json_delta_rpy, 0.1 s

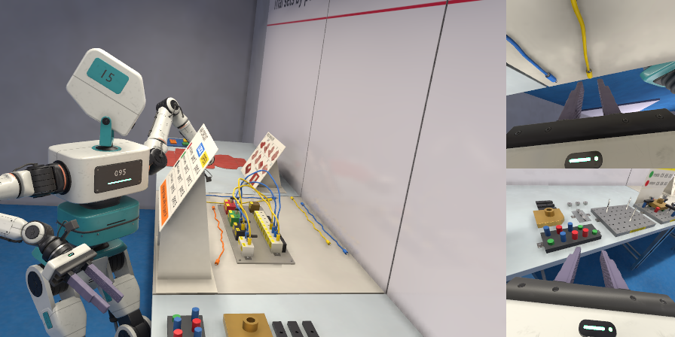R 576 -358 118, 85 23 -47, 26 -96 0, 44. L -113 494 49, -55 -45 -71, 63 -77 0, 32. Base. Camera 1382 -992 752, -54 80 -25, 80 58 11

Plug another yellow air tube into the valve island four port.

{"left": {"position": {"x": 1.0, "y": 0.9, "z": 6.3}}}
